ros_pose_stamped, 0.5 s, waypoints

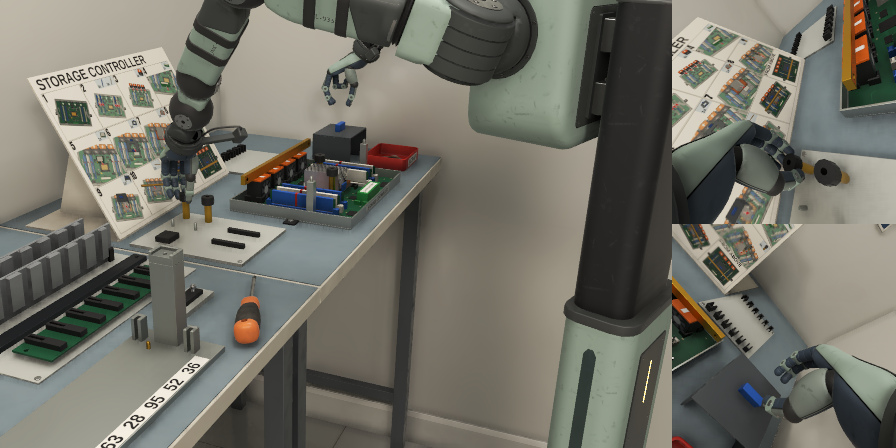R 673 -250 134, 1 0 -100, 94 35 1, 28, tips 12 19 104, 20 60 105, 5 59 105, -8 34 56. L 602 258 45, 0 0 -100, -94 34 0, 17, tips 13 -23 104, 18 -54 105, 3 -51 106, -10 -52 102. Base. Camera -434 1052 481, 61 -71 -36, -75 -66 2
right_pose: {position: {x: 0.6726, y: -0.2496, z: 0.1339}, orientation: {x: 0.572, y: 0.820, z: 0.003, w: 0.004}}
right_gripper: {position: 0.0277}
right_thumb: {thumb_x: 0.0125, thumb_y: 0.0192, thumb_z: 0.1042}
right_index: {index_x: 0.0198, index_y: 0.0596, index_z: 0.1052}
right_middle: {middle_x: 0.0051, middle_y: 0.0593, middle_z: 0.1051}
right_ring: {ring_x: -0.0082, ring_y: 0.0335, ring_z: 0.0560}
left_pose: {position: {x: 0.6020, y: 0.2583, z: 0.0447}, orientation: {x: 0.574, y: -0.819, z: 0.000, w: 0.002}}
left_gripper: {position: 0.0173}
left_thumb: {thumb_x: 0.0127, thumb_y: -0.0228, thumb_z: 0.1044}
left_index: {index_x: 0.0176, index_y: -0.0539, index_z: 0.1052}
left_middle: {middle_x: 0.0032, middle_y: -0.0514, middle_z: 0.1056}
left_ring: {ring_x: -0.0103, ring_y: -0.0519, ring_z: 0.1023}
base: {forward: 0.0000, left: 0.0000, turn_left: 0.000}

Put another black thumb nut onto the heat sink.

right_pose: {position: {x: 0.6727, y: -0.2497, z: 0.1337}, orientation: {x: 0.572, y: 0.820, z: 0.003, w: 0.003}}
right_gripper: {position: 0.0280}
right_thumb: {thumb_x: 0.0125, thumb_y: 0.0191, thumb_z: 0.1042}
right_index: {index_x: 0.0198, index_y: 0.0603, index_z: 0.1051}
right_middle: {middle_x: 0.0051, middle_y: 0.0594, middle_z: 0.1050}
right_ring: {ring_x: -0.0082, ring_y: 0.0335, ring_z: 0.0563}
left_pose: {position: {x: 0.6019, y: 0.2582, z: 0.0445}, orientation: {x: 0.574, y: -0.819, z: -0.001, w: 0.002}}
left_gripper: {position: 0.0003}
left_thumb: {thumb_x: 0.0141, thumb_y: -0.0366, thumb_z: 0.1009}
left_index: {index_x: 0.0177, index_y: -0.0476, index_z: 0.1039}
left_middle: {middle_x: 0.0031, middle_y: -0.0478, middle_z: 0.1042}
left_ring: {ring_x: -0.0103, ring_y: -0.0474, ring_z: 0.1023}
